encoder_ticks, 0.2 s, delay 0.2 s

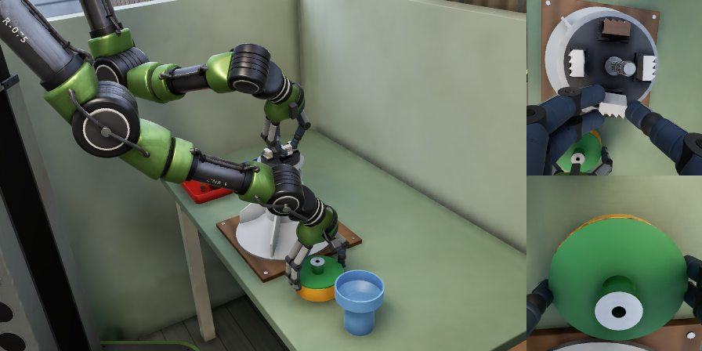R joints -19 21 41 21 -24 151, 571 -36 44, 0 0 -100, -85 -53 0, 100, tips 0 -57 145, 12 60 146, -12 60 146. L joints -26 5 98 -45 -85 -130, 509 132 262, -2 26 -97, 85 52 12, 15, tips 0 17 145, 12 -16 146, -12 -15 146. Torso joints 758. Base. Camera 580 -921 759, -11 87 -47, 99 8 -8
1832,2286,2513,2283,1780,3765,100,0,-57,145,12,60,146,-12,60,146,1750,2106,3163,1531,1081,570,15,0,17,145,12,-16,146,-12,-15,146,758,0,0,2048

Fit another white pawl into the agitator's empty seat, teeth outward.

1832,2285,2515,2282,1779,3766,85,0,-37,146,12,45,148,-12,44,148,1749,2114,3146,1522,1063,600,1,0,13,144,12,-12,145,-12,-13,145,758,0,0,2048
